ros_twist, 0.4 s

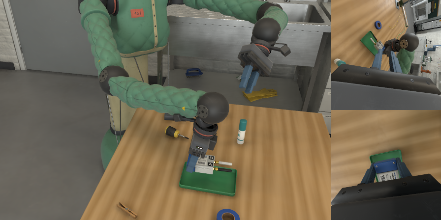R 1034 -285 65, -16 -17 -97, -74 67 1, 54. L 1019 -89 266, 43 -69 -58, -19 -70 69, 20. Camera 1660 -737 747, -73 42 -54, 49 87 0

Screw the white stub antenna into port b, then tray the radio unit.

right_twist: {linear: {x: -0.001, y: 0.000, z: -0.029}, angular: {x: -0.01, y: 0.02, z: -0.02}}
right_gripper: {position: 0.044}
left_twist: {linear: {x: 0.000, y: 0.001, z: 0.000}, angular: {x: 0.00, y: 0.00, z: 0.00}}
left_gripper: {position: 0.020}
